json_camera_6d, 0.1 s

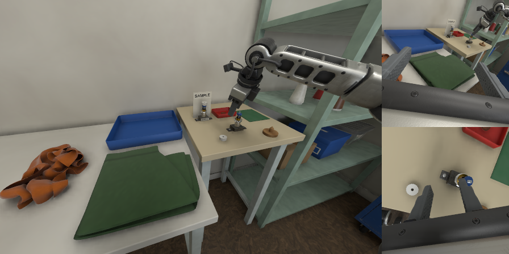R 172 -71 501, -5 58 81, 63 -62 47, 44. L -330 78 101, 48 -37 80, 88 21 -43, 110. Base. Camera 300, 0 -87 -49
{"right": {"position": [0.172, -0.071, 0.501], "rotation": [-0.777, -0.532, 0.336, 0.627, -0.617, 0.475], "gripper": 0.044}, "left": {"position": [-0.330, 0.078, 0.101], "rotation": [0.014, -0.905, -0.425, 0.878, 0.214, -0.427], "gripper": 0.110}, "base": [0.000, 0.000, 0.000]}

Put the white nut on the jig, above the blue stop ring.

{"right": {"position": [0.154, -0.054, 0.488], "rotation": [-0.957, -0.217, 0.191, 0.288, -0.655, 0.699], "gripper": 0.044}, "left": {"position": [-0.330, 0.078, 0.101], "rotation": [0.014, -0.905, -0.425, 0.878, 0.214, -0.427], "gripper": 0.110}, "base": [0.000, 0.000, 0.000]}
